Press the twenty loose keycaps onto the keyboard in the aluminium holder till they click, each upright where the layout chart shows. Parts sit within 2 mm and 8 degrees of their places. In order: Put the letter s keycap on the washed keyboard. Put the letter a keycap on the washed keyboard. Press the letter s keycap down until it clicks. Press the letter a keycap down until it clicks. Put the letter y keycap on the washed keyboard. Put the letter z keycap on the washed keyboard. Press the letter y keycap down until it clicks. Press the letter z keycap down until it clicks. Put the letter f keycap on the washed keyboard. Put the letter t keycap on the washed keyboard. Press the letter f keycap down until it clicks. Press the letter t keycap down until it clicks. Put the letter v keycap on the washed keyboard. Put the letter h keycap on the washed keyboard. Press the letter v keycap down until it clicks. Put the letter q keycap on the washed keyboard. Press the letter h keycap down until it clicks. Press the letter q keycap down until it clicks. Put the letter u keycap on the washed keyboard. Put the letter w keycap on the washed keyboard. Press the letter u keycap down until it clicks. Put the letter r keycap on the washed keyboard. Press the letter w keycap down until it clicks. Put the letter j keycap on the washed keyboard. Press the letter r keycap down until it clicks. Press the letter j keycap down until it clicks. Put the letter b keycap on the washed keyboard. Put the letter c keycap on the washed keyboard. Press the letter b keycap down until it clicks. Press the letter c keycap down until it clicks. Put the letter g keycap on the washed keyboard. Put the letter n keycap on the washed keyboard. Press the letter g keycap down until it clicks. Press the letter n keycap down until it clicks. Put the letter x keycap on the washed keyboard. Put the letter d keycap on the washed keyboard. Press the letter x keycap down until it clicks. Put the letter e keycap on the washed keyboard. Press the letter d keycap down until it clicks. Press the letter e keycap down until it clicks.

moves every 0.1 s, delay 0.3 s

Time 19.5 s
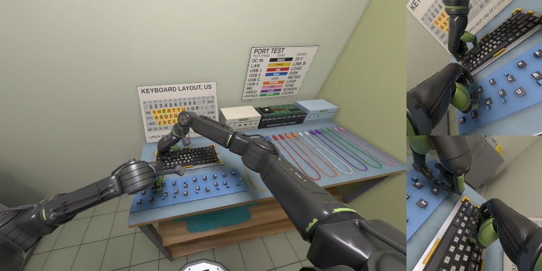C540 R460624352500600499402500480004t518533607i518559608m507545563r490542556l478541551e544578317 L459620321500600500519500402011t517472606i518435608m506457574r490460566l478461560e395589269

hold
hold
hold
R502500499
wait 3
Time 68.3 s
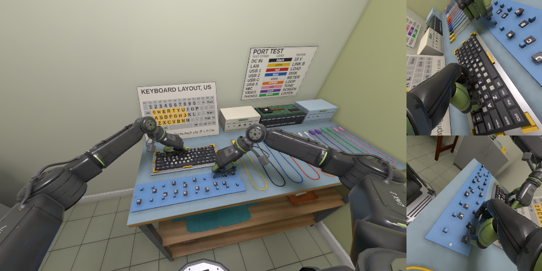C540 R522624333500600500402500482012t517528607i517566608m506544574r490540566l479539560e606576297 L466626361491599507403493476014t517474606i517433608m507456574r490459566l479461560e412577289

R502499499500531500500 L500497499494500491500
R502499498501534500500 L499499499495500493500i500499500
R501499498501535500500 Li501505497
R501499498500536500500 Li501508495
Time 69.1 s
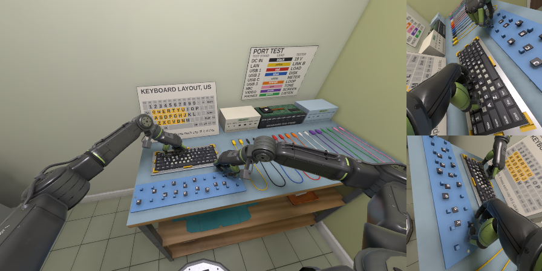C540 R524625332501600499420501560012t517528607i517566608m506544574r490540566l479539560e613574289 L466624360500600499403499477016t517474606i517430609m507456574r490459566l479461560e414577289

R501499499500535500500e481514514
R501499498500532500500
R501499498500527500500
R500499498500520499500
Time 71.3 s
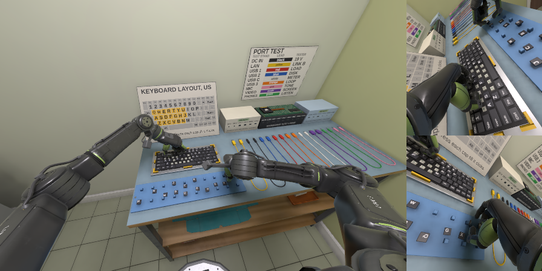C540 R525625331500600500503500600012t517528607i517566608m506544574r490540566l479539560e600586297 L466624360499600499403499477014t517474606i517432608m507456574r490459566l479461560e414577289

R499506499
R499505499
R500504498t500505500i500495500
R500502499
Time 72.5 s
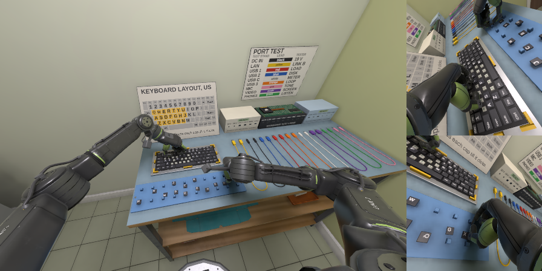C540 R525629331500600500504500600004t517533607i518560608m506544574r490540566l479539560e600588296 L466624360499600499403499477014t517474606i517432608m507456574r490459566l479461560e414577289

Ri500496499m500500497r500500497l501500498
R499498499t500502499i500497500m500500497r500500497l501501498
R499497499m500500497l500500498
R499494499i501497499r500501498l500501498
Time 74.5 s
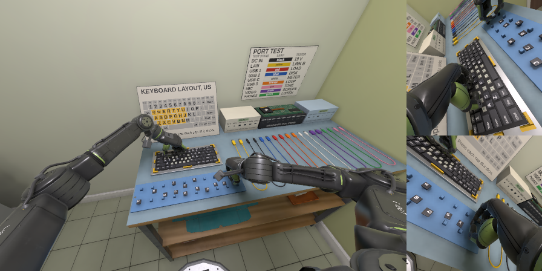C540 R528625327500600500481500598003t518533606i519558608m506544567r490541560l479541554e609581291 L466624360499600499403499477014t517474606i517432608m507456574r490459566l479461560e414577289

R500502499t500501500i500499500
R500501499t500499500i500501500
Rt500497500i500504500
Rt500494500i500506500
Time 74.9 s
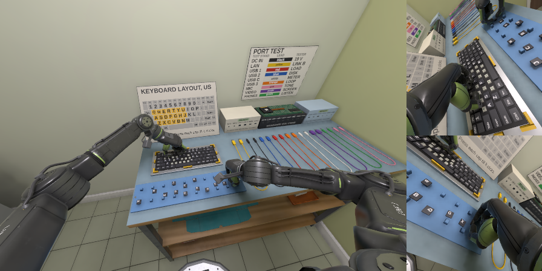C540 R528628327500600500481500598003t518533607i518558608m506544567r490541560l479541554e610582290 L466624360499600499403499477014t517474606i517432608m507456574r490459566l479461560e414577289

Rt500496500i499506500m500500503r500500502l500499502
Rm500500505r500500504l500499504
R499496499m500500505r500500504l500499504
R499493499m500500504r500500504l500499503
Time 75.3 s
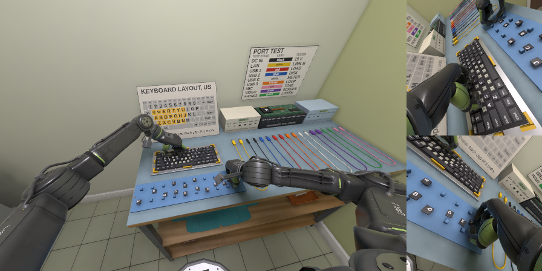C540 R529629327500600500481500598010t518529607i518563608m506544567r490541560l479541554e610583290 L466624360499600499403499477014t517474606i517432608m507456574r490459566l479461560e414577289

R499491499l500500502
R500490499l500500501
R500493499
hold
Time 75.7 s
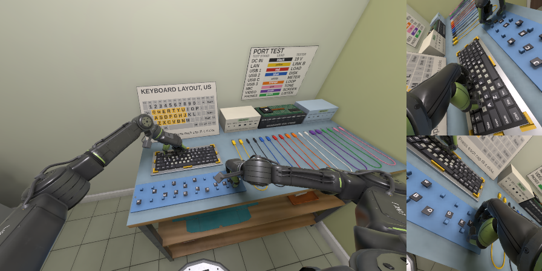C540 R529627327500600500481500598012t518528607i517566608m506544573r491540565l478539558e610582290 L466624360499600499403499477014t517474606i517432608m507456574r490459566l479461560e414577289

hold
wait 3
R498500498500499500500 L494496487t500498500i500502500
R498501497 L488494474
L481493460t500502500i500502499e459503474
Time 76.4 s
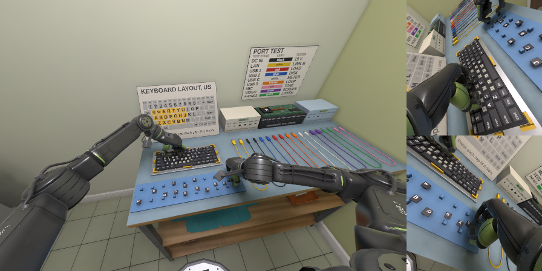C540 R529625327500600500481500598012t518528607i517566608m506544574r490540566l478539559e610581290 L466624360499600499403499477014t517474606i517432608m507456574r490459566l479461560e414577289

L477494450500501499500t500499499i501504498m500500499r500500498l500500498e454502467
R499499498 L475496446500502499500t500500499i500501500m499500500r500501500l500501500
L475498445t500497499i500503499m500500499r500500499l500500499
L476499444499501500500t501500501i500498501m500500501r500500501l501500501
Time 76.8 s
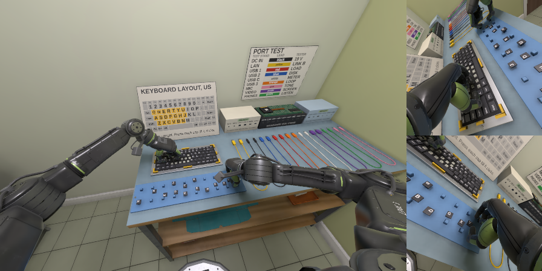C540 R528626326500600500480500598012t518528607i517566608m506544574r490540566l478539559e610582290 L460622347499600500403499477013t517473606i517434608m507456574r490459566l479461560e402578281

L476500445499502500500
L478502451
L481503459
L486502469499501500500e486493472
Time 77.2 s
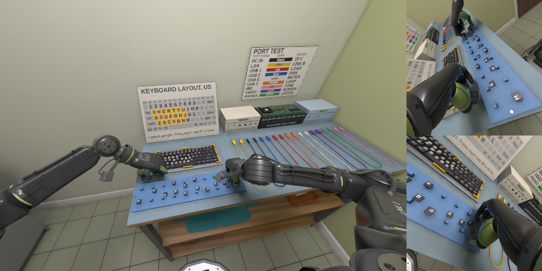C540 R528625326500600500480500598012t518528607i517566608m506544574r490540566l478539559e610582290 L449622323500600501402500479010t518471606i518436607m506456574r490460566l479461559e384579263

L491502478e491493481
L496502488e495496490
L498501495
Lt499500500
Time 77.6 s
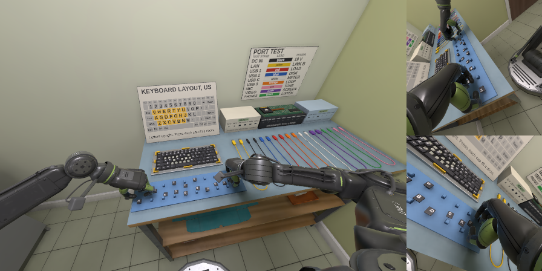C540 R528626326500600500480500598012t518528607i517566608m506544574r490540566l478539559e610582291 L442623307499600500402500480011t518472607i518434608m506456574r490460566l479461560e374577247

hold
hold
hold
hold
R501499499 L501499499
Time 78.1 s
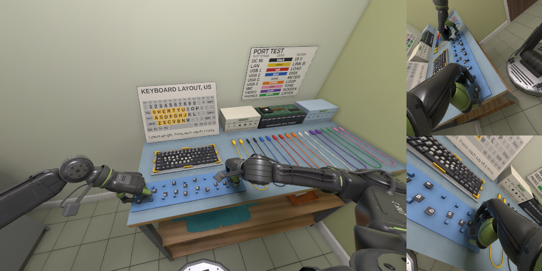C540 R528625326500600500480500598012t518528607i517566608m506544574r490540566l478539559e610582291 L441624305500600500402500481011t517472607i518434608m506456574r490460566l479461560e373576244

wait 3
R501504500
R501509500
R501509499500501500500
R500506499t500505500i501494500
R500503499
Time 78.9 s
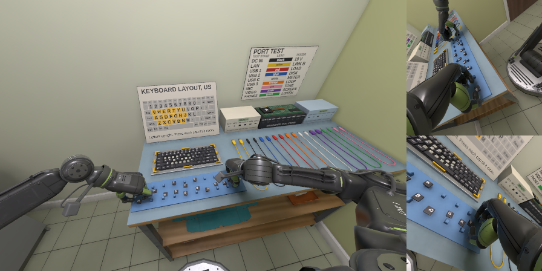C540 R529627327500600500480500598012t518528607i517566608m506544574r490540566l478539559e610582290 L441624305500600500402500481011t517472607i518434608m506456574r490460566l479461560e373576244

R500501499i501494500
Rt500502500i501494500
Ri500494500
Rt500499499i500498499
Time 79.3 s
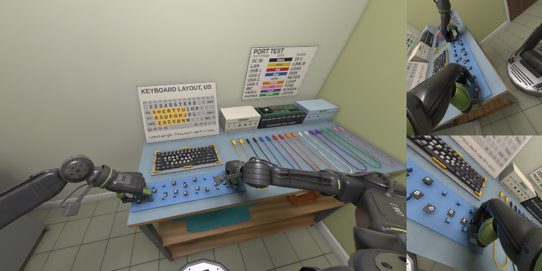C540 R529630327500600499481501598005t518532607i518561608m506544574r490540566l478539559e610583290 L441624305500600500402500481011t517472607i518434608m506456574r490460566l479461560e373576244

Rt500502498i500497497m500500498r500500499l501500499
Rt501505497i501496496m500500497r500500497l501500497
Rm500500497
Rt500507497i501493497m500500497r500500497l501500497
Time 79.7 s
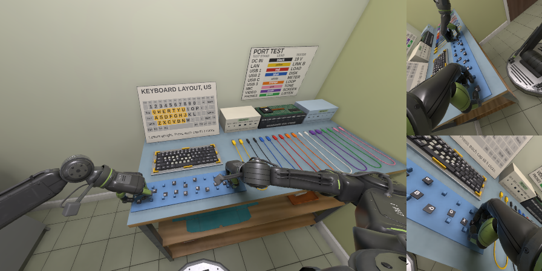C540 R529630327500600499481500598005t518531607i518558609m506544574r490540566l478539559e610583290 L441624305500600500402500481011t517472607i518434608m506456574r490460566l479461560e373576244

R500497499t500506497i501492497m500500497r499500497
R500494499m500500497l500500498
R501490499m500500497r500500497l500500498
R501489499
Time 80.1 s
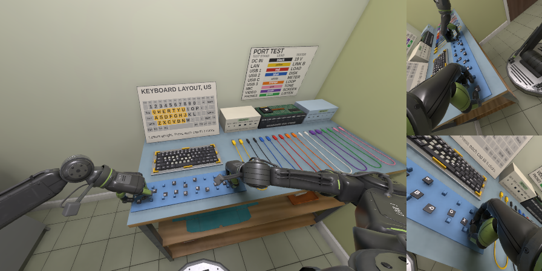C540 R529630327500600499481500598004t518532607i518558608m506544570r491540562l479539556e610583290 L441624305500600500402500481011t517472607i518434608m506456574r490460566l479461560e373576244

R500489499m500500497r500501497l500501498
R500491499
R498494500
R489495504m500501498r500501499l500501499e489501511
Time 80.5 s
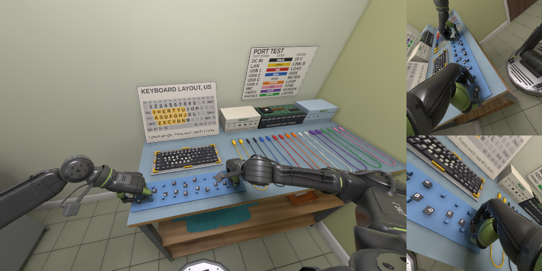C540 R529626327500600500481500598004t518532607i518558609m507544566r490540559l479539553e610582290 L441624305500600500402500481011t517472607i518434608m506456574r490460566l479461560e373576244

R477495509e477504521
R462495515
R452496519r499501499l500501499
R447496521
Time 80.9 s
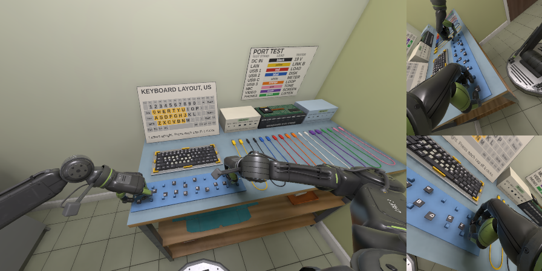C540 R525624328500600500481500598004t518532607i518558609m507544563r490541557l478541552e608582293 L441624305499600500402499481011t517472607i518434608m506456574r490460566l479461560e373576244

R447497521
R447499520 L501499499
R448501520
R454502519e454498512
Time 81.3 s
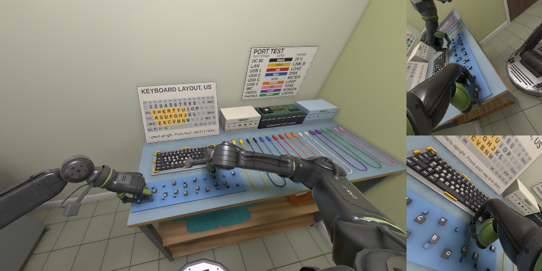C540 R504622337500600499481501598004t518532607i518558609m507545563r490542556l478542551e588587306 L441624305500600500402499481011t517472607i518434608m506456574r490460566l479461560e373576244

R461503516e462496508
R471503512
R481503508
R491502504
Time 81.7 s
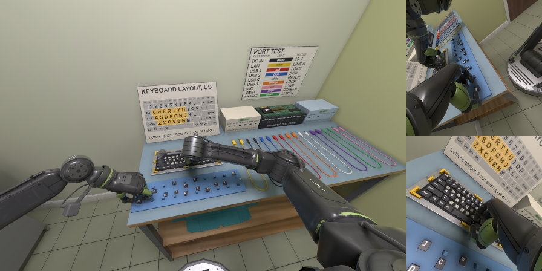C540 R483623346501600499481501598004t518532607i518558609m507545563r490542556l478542551e565588313 L442624305500600500402500481011t517472607i518434608m506456574r490460566l479461560e373576244

R497501501
R500500500
hold
hold
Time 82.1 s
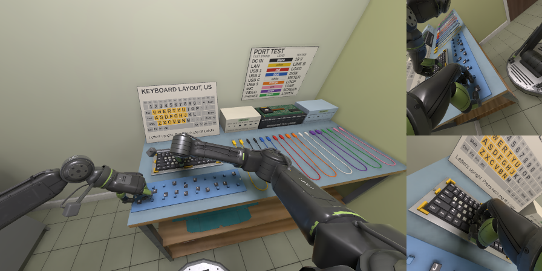C540 R475625349500600499481501598004t518532607i518558609m507545563r490542556l478542551e556587314 L442624305500600500402500481011t517472607i518434608m506456574r490460566l479461560e374576244

hold
hold
R502499500
hold
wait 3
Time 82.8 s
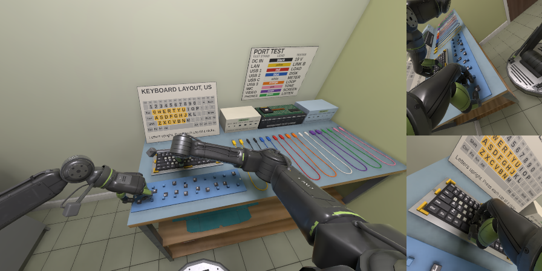C540 R475625349500600500481500598004t518532607i518558609m507545563r490542556l478542551e556588314 L442624305500600500402500481011t517472607i518434608m506456574r490460566l479461560e373576244

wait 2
R500501501500499500500 L501502500500501500500
R499504502500498500500 L500505500500502500500
R500504501 L501506500
R501502500t500505497i501494497 L501505500t500495500i500505500
R501501499t500502499i500498499 L501503499
R501501499t500499500i500501500 L501501499i500505500
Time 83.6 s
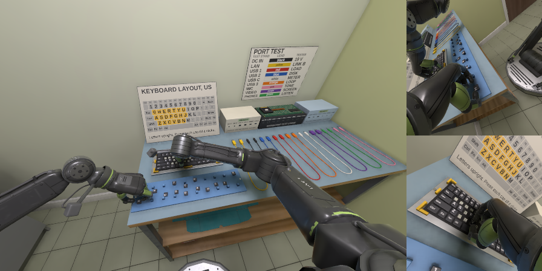C540 R474627350500600500479501598004t518532607i518558609m507545563r490542556l478542551e555588314 L441626305500600500402500482011t517472607i518434608m506456574r490460566l479461560e374576244

Rt500496501i500503500 Li501505500
Rt500494502i499506500 Li501505500
R501496499t500495500i499509499m500499505r500500503l501498503 Lt500502499i500501499
R501494499m500498507r500499504l501497505 Lt501499498i500502497m500500499r500500499l500500499
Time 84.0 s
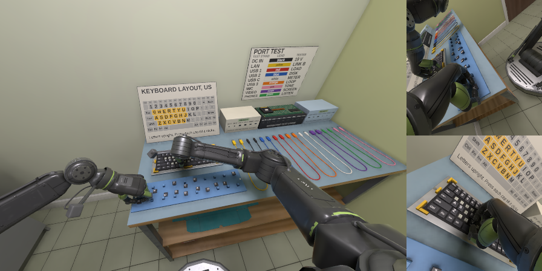C540 R474627350500600500479500598005t518532607i518559609m507545563r490542556l478542551e556588314 L441627305500600500402500482004t517467607i518439608m506456574r490460566l479461560e374577244

Rt500499498m500498507r500498507l500499503 Lt501498498i501503497m500500497r500500497l500500497
Rt499500499i500501500m500500506r500500504l500499505 Lt501497499i501504498
Rr500500503 Lt500496499i501505499m500500497r500500497l500500497
Rm500501503r500500502l501499504 Lt500496498i501506498m500500497r500500497
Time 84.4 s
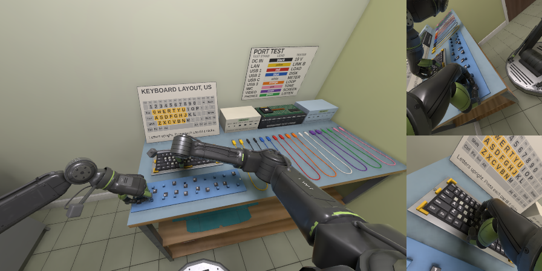C540 R474626350500600500479500598014t518526607i517568608m507543569r490541559l478540554e555588314 L441627305500600500402500482004t518468606i518441607m506456574r490460566l479461559e374577244

R501498498500500499500r500500502l501500502 Lt500495497i501507497m500500497r500500497l501499498
R503498488497500494500r500500502 L501499499t500494497m500500497r500500497l501499498
R505498479494500490500 L501498499
R504500484495500493500r500499501 L501495499m500500497r500499497l500500498
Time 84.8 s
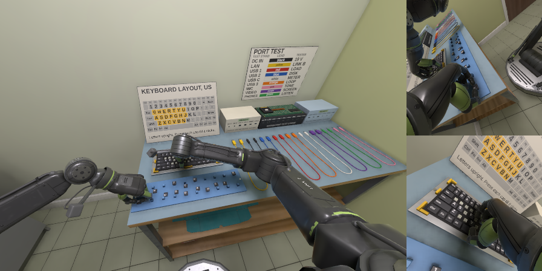C540 R474626350500600500479500598014t517526607i517568608m507543574r490541564l478539559e555588314 L441627306500600500402500482004t518467606i519441608m506456569r490460561l479461555e374577244

R503504493 L501493499
R502507498 L501493500i501507497m500500497l500499498
R502507499 L501493500m500499498r499499498
R501509498 L501494500
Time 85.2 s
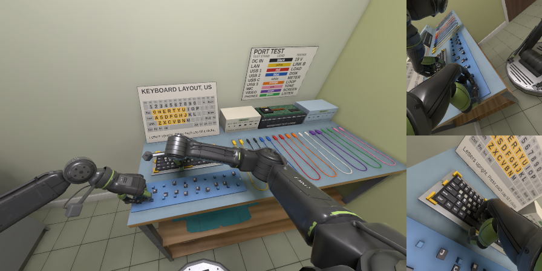C540 R476626343510599494480508598015t517526607i517568608m507544574r490540566l479539560e553587314 L441626305500600500402500482003t518467607i519441608m506456566r491459558l479460553e374577244

R501510498 L501496500
L501497500
Ri499501503
R502508497i499502504 L501499500
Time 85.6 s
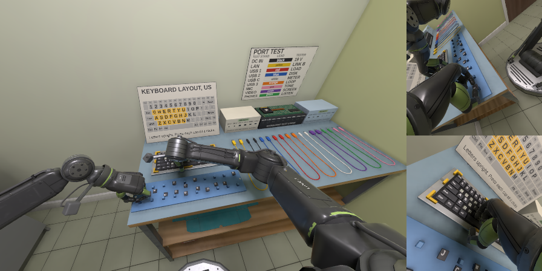C540 R476628344510599495480507598014t517526607i518567606m507544574r490540566l479539560e552588314 L441624306500600500402500482004t518467607i519441608m506455563r490458556l479459551e374576245

hold
Ri499502505
Ri499503505
R502503497 L505498506
R502494498 L513497516
R506488495t500502499i500499500e504493503 L522496529
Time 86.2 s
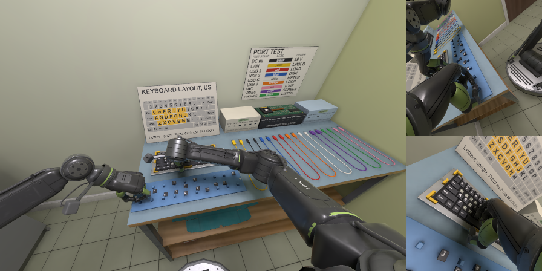C540 R475628344509599495480506598014t517526607i518566606m507544574r490540566l479539560e552588314 L441623306500600500402500482004t518467607i519441608m506455563r490458556l479459551e374576245

R514487489500500501500t501505499i501494497m500500498r500500498l500500498e513495502 L531495541
R524490479501500502500t501501500i501497498m499500500r501500500l501500500e524501499 L537496547
R532493469501500503500m500500501r500500501l500500501e532506495 L539497549
R537496464502501504500r500500501l500500501e537508491 L539498550501499500500
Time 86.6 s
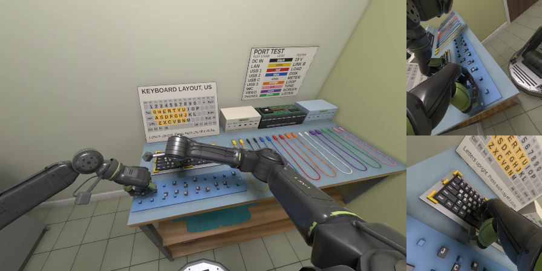C540 R477625343510599494480508598014t517527606i517568610m507544574r490540566l479539560e553587315 L447623313500600499402500482004t518467607i519441608m506455563r490458556l479459551e378578253

R538498462502501504500 L539500551
R536501464502501503500 L536503547
R531502469502501502500 L531504541501499501500
R525503475501500502500 L524504533
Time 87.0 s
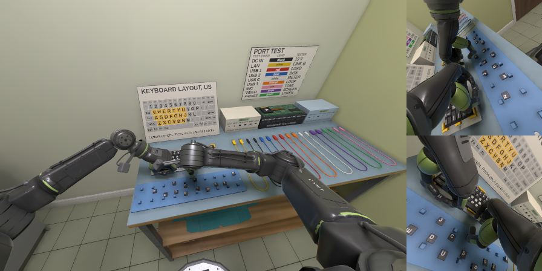C540 R489622331505600497480504598011t518528606i518565608m506543574r490540566l479539560e567589312 L462622334500600499402500482004t518467607i519441608m506455563r490458556l479459551e394580274

R518503482 L517503524
R510502488500500501500 L510503514
R504502493 L504502507
R501501497
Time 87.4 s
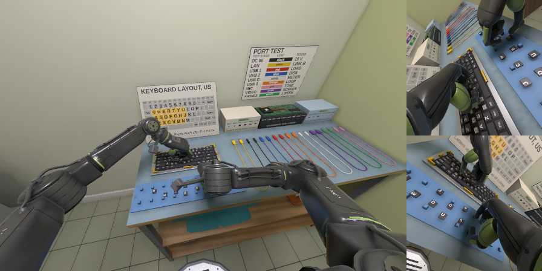C540 R502623317501600500481501598012t518528606i518565608m507544574r490540566l479539560e580592306 L476623353499600499402499481004t518467607i519441608m506455563r490458556l479459551e414579288

hold
L499499499
hold
hold
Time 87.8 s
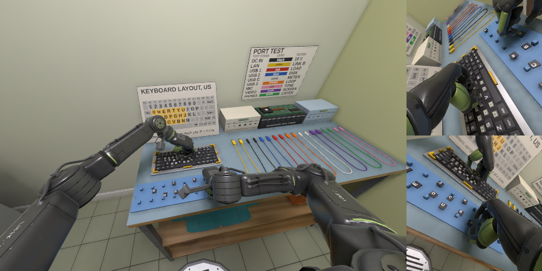C540 R505624314500600500481500598012t518528606i518565608m507544574r490540566l479539560e584593304 L479625357499600499402499481004t518467607i519441608m506455563r490458556l479459551e420578291

hold
hold
R498499499
hold
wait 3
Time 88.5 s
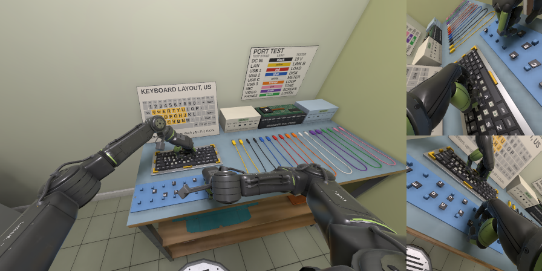C540 R505624314500600499481501598012t518528606i518565608m507544574r490540566l479539560e584593304 L479625358499600500402499481004t518467607i519441608m506455563r490458556l479459551e420578291

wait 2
R499502499501501500500 L500500499
R499505499 L499501499
R499506499500501500500 L499502499
R500506499t500505500i500495500 L500502499t501495497i501505497m500500499r500499499l500499500
R500504499 L500501499t500498499i500502499m500500499r500499500l500499500
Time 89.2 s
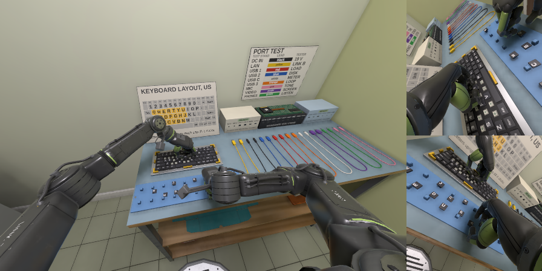C540 R505625314500600500481500598012t518528606i518565608m507544574r490540566l479539560e583593304 L479625358499600500402499481004t518467607i519441608m506455563r490458556l479459551e420578291

Ri501495500e501497501 L500501499t500501500i500499500m500500501r500501500l500501500
Rt500502500i501495500 Lt500504501i500497500m500500501r500501500l500501500
Rt500502500i500500499 L500499499t500506501i500494500
Rt500502500i500501500 L499496499t500506501i499492500m500501505r500500503l501501504
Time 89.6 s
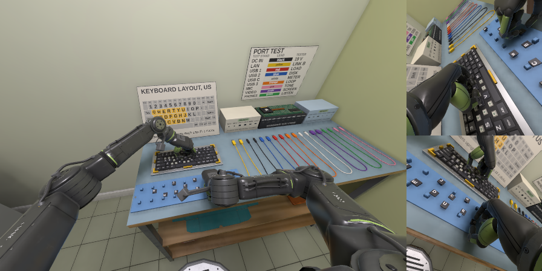C540 R505628314500600500482500598006t518531606i518562608m507544574r490540566l479539560e583595303 L479626358499600500402499481004t518467607i519441608m506455563r490458556l478458551e420579290

L499494499t500503499m500501507r500501504l501501503
Rt500500499i500497499m500500499 L500495499m500501507r500501507l501501506
Rt500502498i501494498m500500497r500500497l500500498 Lm500500505
Rt500504497i501492496l501500497 Lm500500503r500500504l500501504
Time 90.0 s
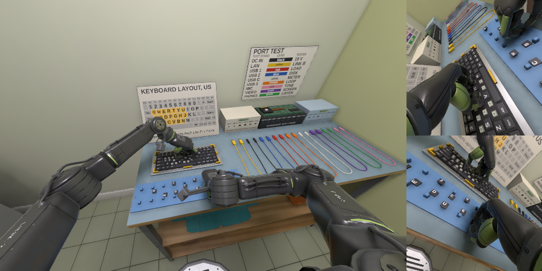C540 R505628314500600500482500598003t518534607i518561608m507544575r490540566l479539560e584594303 L479626358499600500402499481013t518473608i518435608m506456565r490459557l478459552e420579290

Ri501493497m500500497r500500497 Lm500500502r500500502l500500502
Ri501493497m500500497r500500497l501501497 L498498498501500500500r500500502
Rt500506498m500500497r500500497 L488497497504500505500e488494497
R499497498m500500497r500500497l500500498 L479497496507501510500
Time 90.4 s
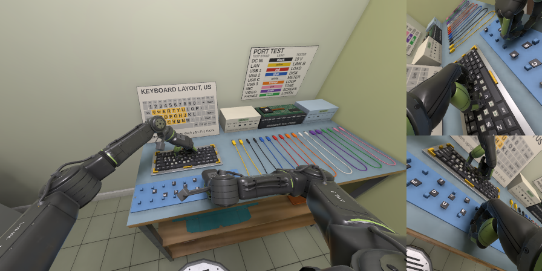C540 R505628314500600500482500598003t518534606i518560608m507544572r490540564l479539558e584594303 L479625358499600500402499481015t518474606i518432608m506457573r490460564l479461558e420579290

R499495498m500500497r500500497l500500498 L484500496505501507500
R500494499 L495505497
R500493500t501506497m500500497r500501498l500501498 L499507499
R500493500 L499508499500500501500
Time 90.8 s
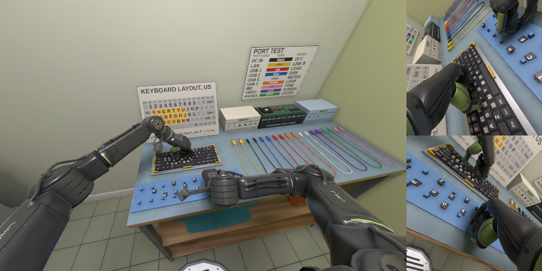C540 R505627314500600500482500598003t518534606i518560608m507544568r490540560l479540555e583594304 L474624357492600505402493481014t518474606i518432608m506457574r490460566l479461559e415576289

R500494499 L498510499i499499501
Rm500501498r500501499l500501499 L497511499
R499498500 L497511499
Li499497504
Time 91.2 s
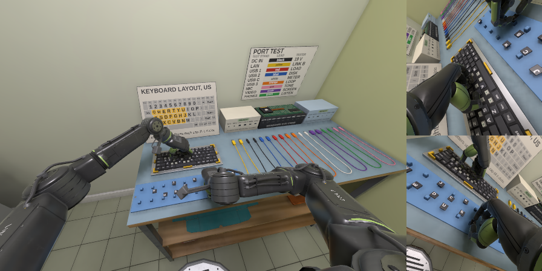C540 R505625315500600500482500598003t518534607i518560608m507544565r490541558l479541552e583593305 L473626357490599507402492481014t518474606i518434606m506457574r490460566l479461559e414577289

Rr499501499
R500499500 Li498495506
hold
Li498494506
